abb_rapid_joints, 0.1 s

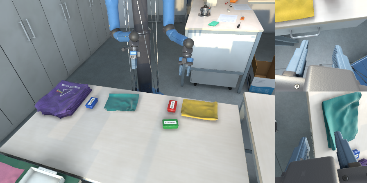R joints -28 -14 121 -16 -88 -50, 402 -119 997, 41 -11 -91, 88 -24 42, 50. L joints 13 -5 101 21 -70 -57, 502 239 944, 49 -22 -84, -62 -77 -15, 47. Torso joints 839. Base. Camera 1588 -155 1713, -78 3 -63, 10 99 -8
T_ROB_R: MoveAbsJ [-27.6,-14.2,121.3,-16.5,-88.3,-49.5], vmax, fine, tool0;
T_ROB_R: g_MoveTo 49.8;
T_ROB_L: MoveAbsJ [13.2,-5.4,101.1,20.5,-70.4,-57.0], vmax, fine, tool0;
T_ROB_L: g_MoveTo 47.4;
Set_torso [838.7];
Set_base [0.0,0.0,0.0];

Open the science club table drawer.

T_ROB_R: MoveAbsJ [-25.0,-14.8,123.0,-15.7,-88.7,-52.2], vmax, fine, tool0;
T_ROB_L: MoveAbsJ [14.4,-5.2,100.5,21.8,-69.5,-49.1], vmax, fine, tool0;
T_ROB_L: g_MoveTo 44.4;
Set_base [0.1,0.2,0.0];
